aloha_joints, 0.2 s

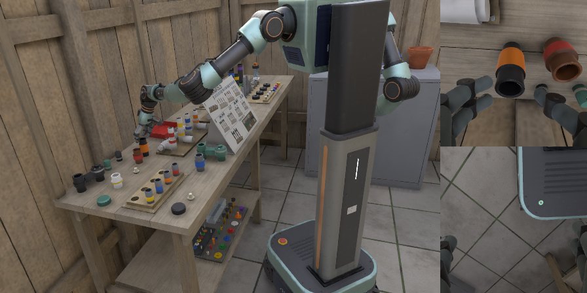R joints -40 0 92 0 -52 -90, 119 -236 620, 0 0 -100, 0 100 0, 126, tips 0 -75 146, 12 74 147, -12 74 147. L joints 1 57 70 45 -60 -56, 456 690 879, 28 29 -91, -72 69 0, 46, tips 0 32 145, 12 -31 147, -12 -31 146. Torso joints 788. Base. Camera -944 830 1451, 84 -32 -43, -39 -92 -8
[0.013, 0.996, 1.225, 0.785, -1.039, -0.976, 0.37, 0.000, 0.032, 0.145, 0.012, -0.031, 0.147, -0.012, -0.031, 0.146, -0.693, -0.001, 1.601, 0.001, -0.907, -1.575, 1.00, 0.000, -0.075, 0.146, 0.012, 0.074, 0.147, -0.012, 0.074, 0.147, 0.788, 0.000, 0.000, 0.000]

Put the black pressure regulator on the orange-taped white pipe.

[0.029, 0.962, 1.190, 0.757, -1.020, -0.997, 0.30, 0.000, 0.027, 0.145, 0.012, -0.026, 0.147, -0.012, -0.026, 0.146, -0.693, -0.001, 1.601, 0.001, -0.906, -1.575, 1.00, 0.000, -0.075, 0.146, 0.012, 0.074, 0.147, -0.012, 0.074, 0.147, 0.788, 0.000, 0.000, 0.000]
